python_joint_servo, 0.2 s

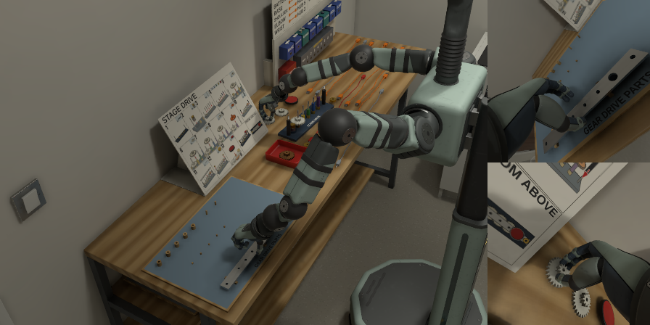R joints 95 -9 30 36 36 -13 -13, 708 -78 19, 0 1 -100, 99 -15 0, 14, tips 12 24 104, 20 50 106, 5 51 105, -8 34 53. L joints 147 48 -49 96 -33 -8 -52, 389 563 46, 0 0 -100, -100 -2 0, 42, tips 13 -12 104, 20 -67 105, 5 -67 105, -9 -34 55. Torso joints 744. Base. Camera -241 1445 1203, 46 -64 -62, -84 -53 -7
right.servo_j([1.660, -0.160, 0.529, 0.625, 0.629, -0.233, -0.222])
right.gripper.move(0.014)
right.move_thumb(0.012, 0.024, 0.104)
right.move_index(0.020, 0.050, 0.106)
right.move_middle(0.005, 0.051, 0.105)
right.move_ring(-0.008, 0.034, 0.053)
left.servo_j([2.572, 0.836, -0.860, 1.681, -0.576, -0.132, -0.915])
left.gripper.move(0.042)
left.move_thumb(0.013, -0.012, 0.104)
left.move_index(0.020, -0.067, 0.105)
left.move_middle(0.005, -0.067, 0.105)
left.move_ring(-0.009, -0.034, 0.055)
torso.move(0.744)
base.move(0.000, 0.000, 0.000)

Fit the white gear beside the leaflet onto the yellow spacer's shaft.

right.servo_j([1.710, -0.149, 0.544, 0.673, 0.646, -0.236, -0.219])
right.gripper.move(0.000)
right.move_thumb(0.014, 0.043, 0.098)
right.move_index(0.018, 0.041, 0.103)
right.move_middle(0.005, 0.044, 0.101)
right.move_ring(-0.008, 0.034, 0.051)
left.gripper.move(0.043)
left.move_middle(0.006, -0.067, 0.105)
